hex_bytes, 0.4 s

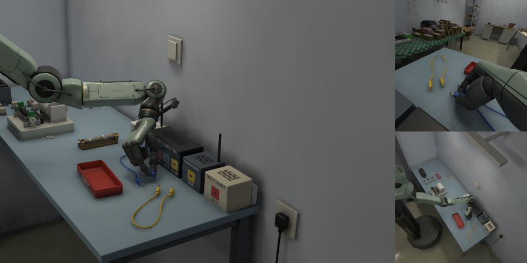R -121 710 1489, 33 88 -33, -72 1 -70, 0, tips 18 44 148, 22 68 150, 8 54 76, -14 51 67. Base. Camera 747, 1 36 93, 100 -4 0

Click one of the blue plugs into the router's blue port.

86B80C729800800800FF87F27B38277E684D827800800800800803812800800800
